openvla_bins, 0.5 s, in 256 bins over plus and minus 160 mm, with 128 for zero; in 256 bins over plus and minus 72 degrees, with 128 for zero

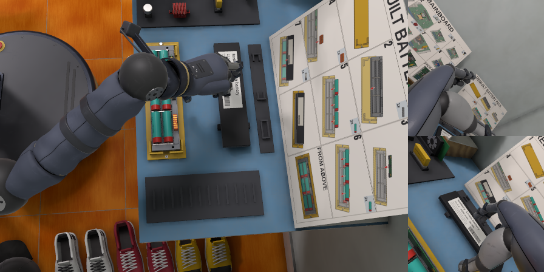R 9 -100 811, 9 27 96, 87 -49 6, 82, tips 15 -1 124, 24 95 125, 7 95 125, -10 41 66, -22 39 60. L -86 -447 607, 49 83 -28, -87 44 -22, 96, tips 15 12 123, 21 -106 124, 4 -106 125, -13 -107 122, -28 -104 102. Base. Camera 808, 7 -28 -96

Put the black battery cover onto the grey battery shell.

165 129 140 127 125 170 217 128 128 128 128 128 128 128 128 128 128 128 128 128 128 128 128 128 128 128 128 128 255 128 128 128 128 128 128 128 128 128 128 128 128 128 128 128 128 128 128
